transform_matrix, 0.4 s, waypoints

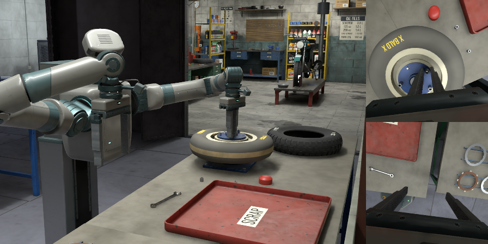R 392 -447 1011, 0 0 -100, 0 -100 0, 128. L 498 339 915, 0 0 -100, -33 -94 0, 22. Base. Camera 1064 -1474 1354, -40 90 -20, 91 40 0
right matrix: 1.000 0.001 -0.002 0.392 0.001 -1.000 0.001 -0.447 -0.002 -0.001 -1.000 1.011; gripper: 0.128
left matrix: 0.943 -0.333 -0.004 0.498 -0.333 -0.943 0.000 0.339 -0.004 0.001 -1.000 0.915; gripper: 0.022
base: 0.000 0.000 0.000

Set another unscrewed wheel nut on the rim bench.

right matrix: 1.000 0.001 -0.001 0.392 0.001 -1.000 0.001 -0.447 -0.001 -0.001 -1.000 1.011
left matrix: 0.992 -0.122 -0.006 0.498 -0.122 -0.992 -0.001 0.339 -0.006 0.001 -1.000 0.915; gripper: 0.000
